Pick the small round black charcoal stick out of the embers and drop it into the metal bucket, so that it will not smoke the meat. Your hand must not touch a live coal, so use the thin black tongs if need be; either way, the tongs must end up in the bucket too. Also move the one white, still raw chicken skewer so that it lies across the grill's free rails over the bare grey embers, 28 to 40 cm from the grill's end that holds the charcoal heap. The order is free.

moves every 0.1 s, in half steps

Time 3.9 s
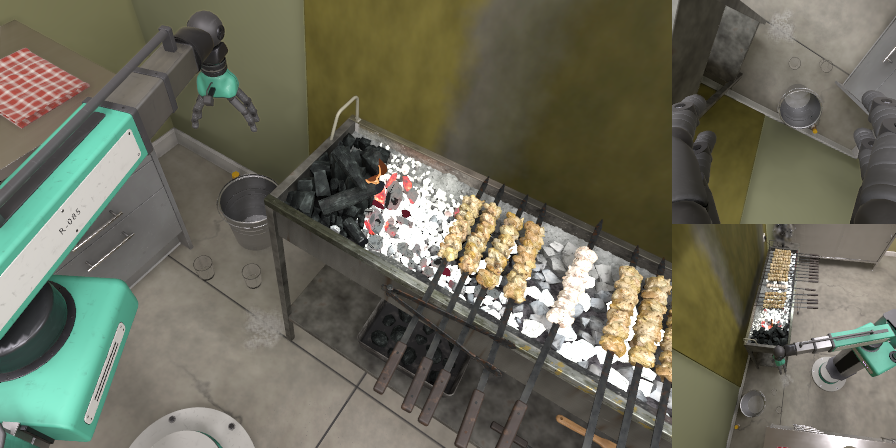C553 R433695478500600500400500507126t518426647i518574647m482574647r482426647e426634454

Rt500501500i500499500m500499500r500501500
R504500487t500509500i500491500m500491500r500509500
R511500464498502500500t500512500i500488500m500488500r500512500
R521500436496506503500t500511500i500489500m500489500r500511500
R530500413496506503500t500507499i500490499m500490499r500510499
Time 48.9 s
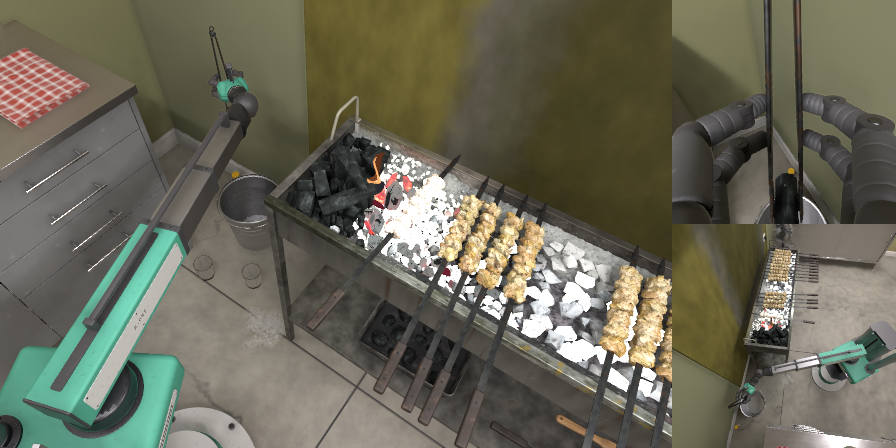C553 R412733573458528586590500544022t519481645i518520645m482522645r482479644e432716495

R500546500e500542498
R500546500e500544498
R502548498e500544498
R502548498e500544498
R500548500e500542500
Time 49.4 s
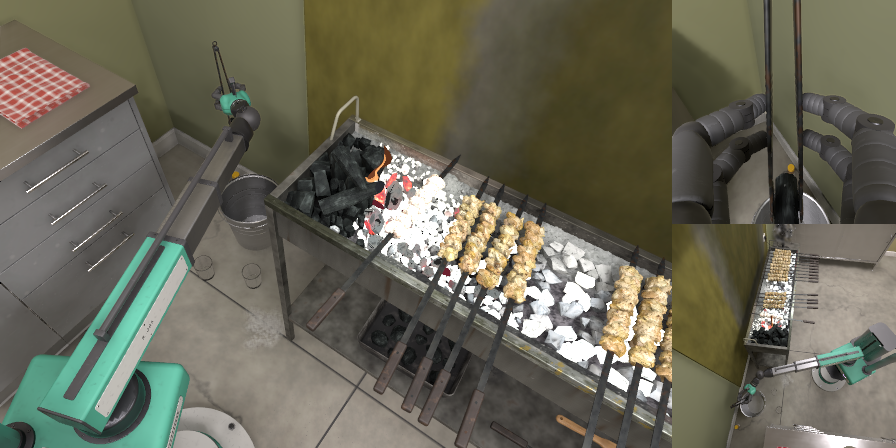C553 R413747572458528586590500544022t519481645i518520645m482522645r482479644e432729495

R500548500e498542500
R500550500e498544500
R500548500e500544500
R500548500e498544500
R500548500e500542500
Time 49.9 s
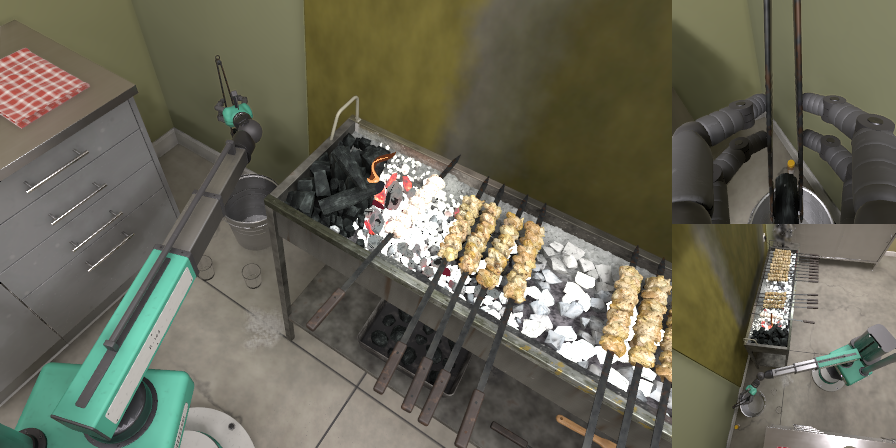C553 R413758573458528586590500544022t519481645i518520645m482522645r482479644e432741495

R500548500e500544500
R500548500e500544500
R500548500e500544500
R500550500e500544500
R500548500e500542500
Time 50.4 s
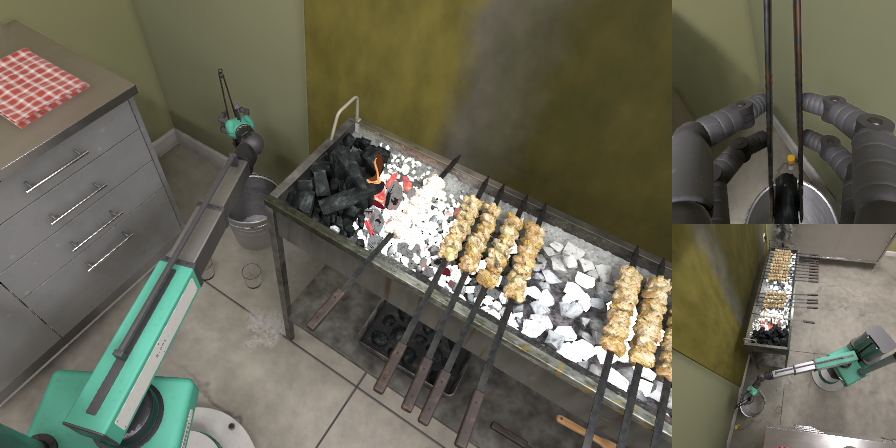C553 R413772573458528586590500544022t519481645i518520645m482522645r482479644e432754495

R500544500e500542498
R500538498e500544498
R500530498e499536496
R500520500e500522498
R500512500e500512500
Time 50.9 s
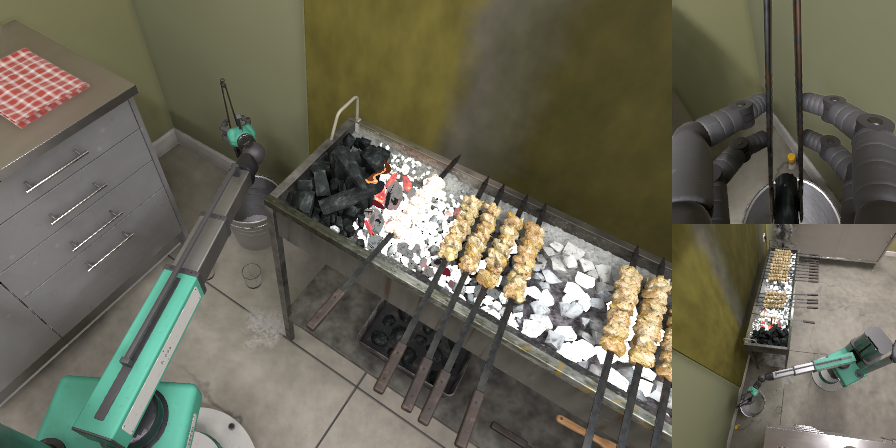C553 R412780573458526587590500544022t519481645i518520645m482522645r482479644e432764495

hold
hold
hold
hold
hold
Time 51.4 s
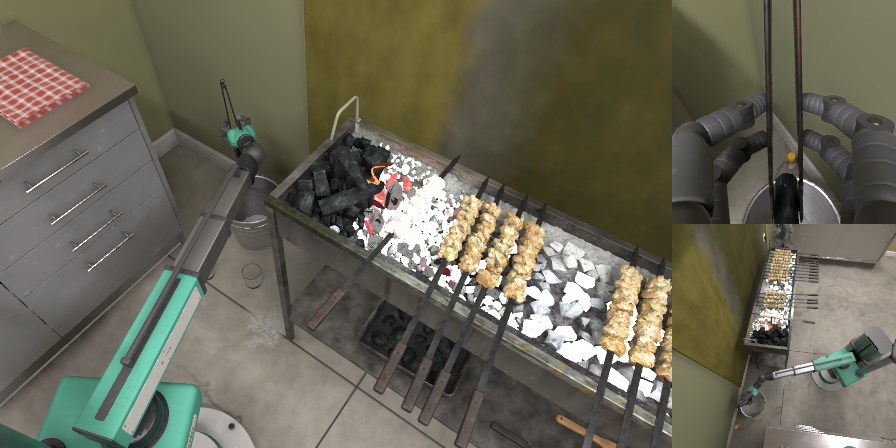C553 R412781572458526587590500544022t519481645i518520645m482522645r482479644e432764495

R502506500e500506500
R502512500e500514500
R500520500e500520500
R500526500e498528500
R500534500e500534500
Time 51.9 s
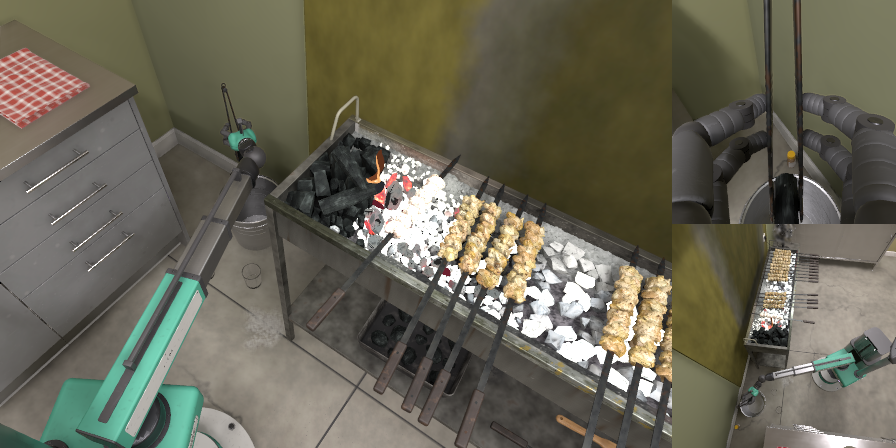C553 R413786573458526587590500544022t519481645i518520645m482522645r482479644e432768495

R500540500e500538500
R500546500e498542500
R500552500e498544500
R500554500e498544502
R500550500e498544500
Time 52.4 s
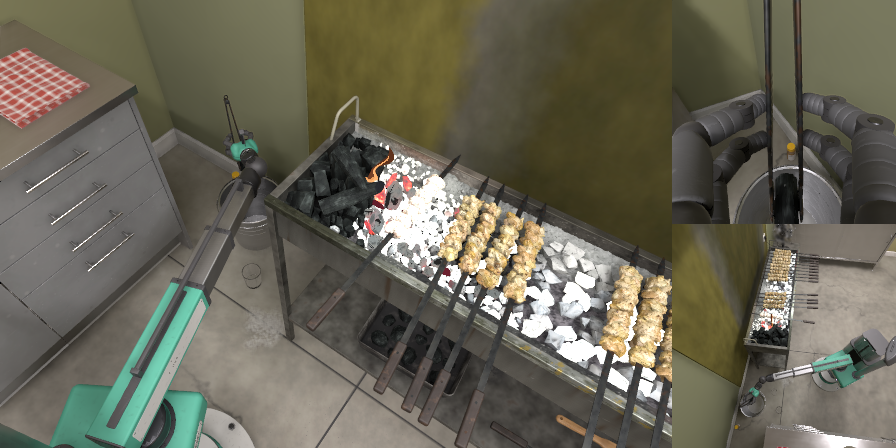C553 R413799573458528586590500544022t519481645i518520645m482522645r482479644e432780495

R500548500e498542500
R500550500t500511496i500480492m500485496r500517493e498542500
R500548500e500542500
R500548500e500544500
R500546500e500542498
